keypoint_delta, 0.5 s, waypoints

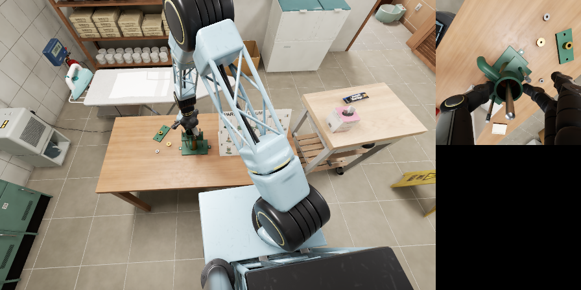R -159 891 590, -4 100 0, -66 -3 75, 53, tips 0 -39 176, 30 95 177, 0 37 178, -30 94 177. Base. Camera 1882, 0 87 49, 100 0 0

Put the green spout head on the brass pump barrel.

R499502500512500487490500514t500492500i500518490m500509500r500521488 B500500500
